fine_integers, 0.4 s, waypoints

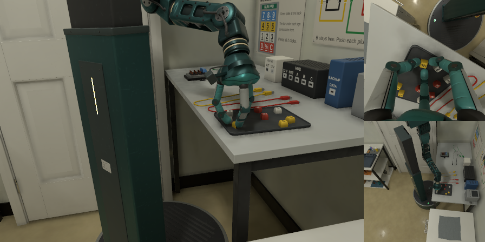R 29 -308 26, 0 0 -100, 60 80 0, 21, tips 0 -19 153, 17 10 152, -16 9 152. Base. Camera -521 -652 269, 67 65 -36, 68 -73 -4
2918,-30759,2593,-9894,-29787,-41,2148,0,-1866,15251,1727,997,15241,-1604,926,15228,0,0,0

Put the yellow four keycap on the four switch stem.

2916,-30777,2304,-9898,-29791,-4,28,0,-1320,15212,1222,737,15240,-1087,659,15217,3,3,4
